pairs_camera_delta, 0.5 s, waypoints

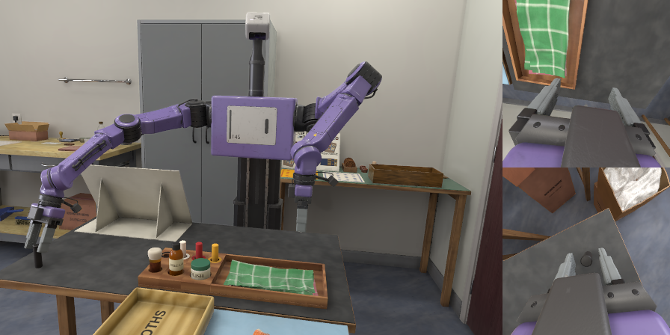R -644 237 1057, -20 96 -18, -91 -11 40, 46. L 156 167 1093, -3 98 21, 16 -20 97, 94. Base. Camera 533, 3 -98 -20

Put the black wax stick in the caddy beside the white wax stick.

R: position x=+0 y=+5 z=+1 rotation rx=-0.1 ry=+0.0 rz=+0.0 grip=-40 | L: position x=+0 y=+0 z=+0 | base forward=+0 left=+0 turn_left=+0.0
